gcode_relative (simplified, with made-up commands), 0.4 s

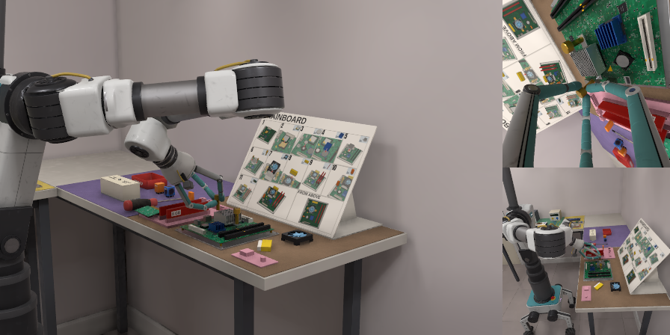R 519 -128 70, 76 6 -65, -38 84 -38, 11, tips 0 -16 199, 6 3 196, -12 7 199. Base. Camera -540 -1381 510, 67 71 -21, 73 -69 0

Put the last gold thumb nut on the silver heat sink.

G91 G1 X1.6 Y1.3 Z-0.2 A0.0 B0.0 C0.0 S0.0
M100 (index) 1.6 1.7 1.6
